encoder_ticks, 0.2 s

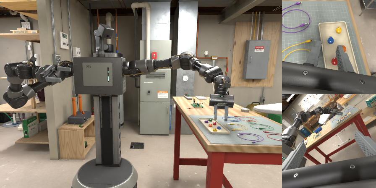R joints 50 35 -18 121 -62 22 -75, 457 -83 1100, -1 100 -7, 91 -2 -41, 110. L joints -39 105 7 67 -13 38 -94, 541 715 903, 67 -24 -71, -34 -94 0, 34. Torso joints 636. Camera 1358 374 1144, -99 -5 -16, -5 100 0
2621,2444,1848,3423,1348,2293,1192,110,1599,3244,2126,2810,1905,2477,982,34,636

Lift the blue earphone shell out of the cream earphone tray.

2620,2444,1848,3420,1348,2294,1190,110,1503,3270,2184,2793,1954,2473,1021,26,636
